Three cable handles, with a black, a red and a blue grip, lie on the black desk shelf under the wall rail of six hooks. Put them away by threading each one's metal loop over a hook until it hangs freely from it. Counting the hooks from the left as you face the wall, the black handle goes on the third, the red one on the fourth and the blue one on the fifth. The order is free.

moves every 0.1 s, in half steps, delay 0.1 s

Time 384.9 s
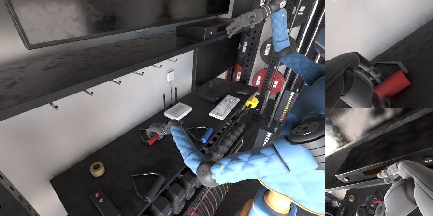C534 R595537471443544431432522570096t517487622i529606624m506607625r482607621e679578494 L482679438481597518577526442030t517478624i525432625m506430625r485432621e538639341

Lt501483495i499512496m500507498
Lt503472491i498519494m500510497r500504499
Lt504468488i498521492m500510496r500505498
Lt504468488i498522493m500510497r500505499
Lt504468488
hold
Lr500505499
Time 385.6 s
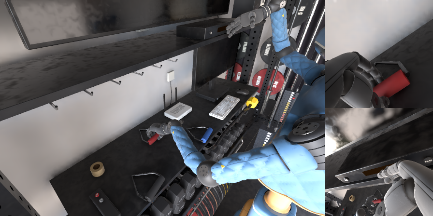C534 R595537471443544431432522570096t517487622i529606624m506607625r482607621e679578494 L483679438481597518577526442025t517475623i525434625m506433625r486433621e538639340

L501490496502500500500
L501478496
L503452496505500505500
L507428495508502510500e487488481
L517414485514502515500e488492465
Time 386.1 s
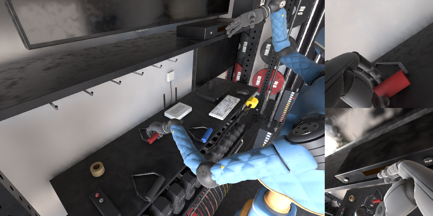C534 R595537471443544431432522570096t517487622i529606624m506607625r482607621e679578494 L483675438480596520577528442025t517475623i525434625m506433625r486433621e537639339

L524408478520502522500e494502454
L531412473524502525500
L533416473524504527500
L531418475523504529500
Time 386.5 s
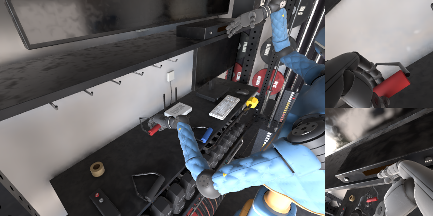C534 R595537471443544431432522570096t517487622i529606624m506607625r482607621e679578494 L487656434467588533570547446025t517475623i525434625m506433625r486433621e536640329

L529422477525504529500
L526426478526502527500
L526426480526502527500
L523428484525504529500e513512482
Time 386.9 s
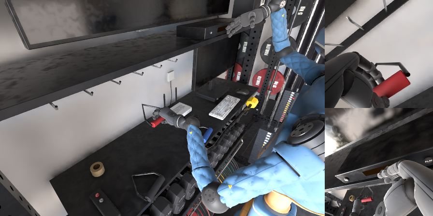C534 R595537471443544431432522570096t517487622i529606624m506607625r482607621e679578494 L492639430450571550556570456025t517475623i525434625m506433625r486433621e539643320

L519430487523502529500e512512488
L514430490523502529500
L514434492523502529500
L511436496525502529500
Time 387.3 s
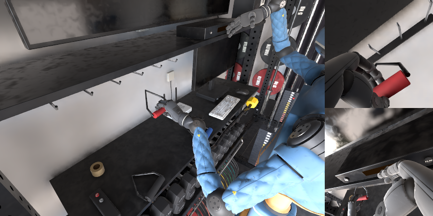C534 R595537471443544431432522570096t517487622i529606624m506607625r482607621e679578494 L496623428438549562538587469025t517475623i525434625m506433625r486433621e542647316

L504436501525502529500
L485442518523502529500e523524551
L465446534524500527500e527520578
L458460539518500522500e527514588
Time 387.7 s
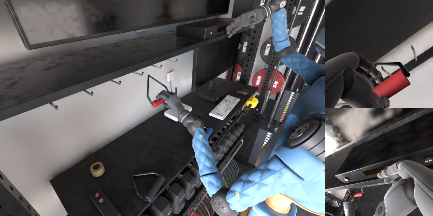C534 R595537471443544431432522570096t517487622i529606624m506607625r482607621e679578494 L495609430432522570517597486025t517476623i525434625m506433625r486434621e548652322

L463474538511500516500t505466488m500508497r500505499e515500574
L475484526508500510500
L488486512505500505500
L496492501
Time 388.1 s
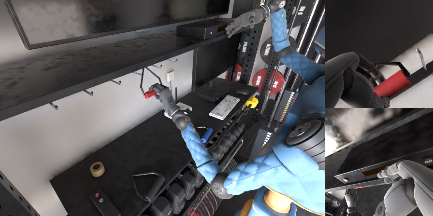C534 R595537471443544431432522570096t517487622i529606624m506607625r482607621e679578494 L486603439430506571505600496025t517476624i525435625m506434624r486434621e551653337

L501492496502500502500
hold
hold
hold
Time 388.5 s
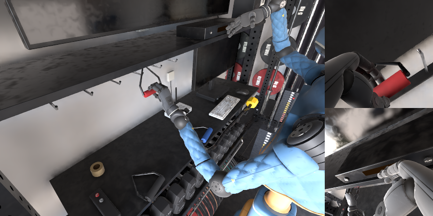C534 R595537471443544431432522570096t517487622i529606624m506607625r482607621e679578494 L486602439430505572504600497025t517476624i525435625m506434624r486435621e550652338

hold
hold
L503492494
hold
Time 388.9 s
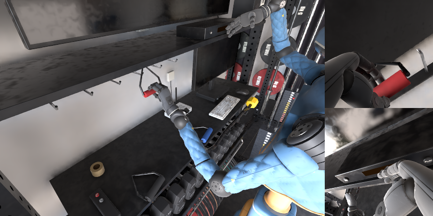C534 R595537471443544431432522570096t517487622i529606624m506607625r482607621e679578494 L486602439430505572504600497025t517476624i525435625m506434624r486435621e550652338

hold
L503496496
hold
L500496500
L493496505502500502500
L483496513
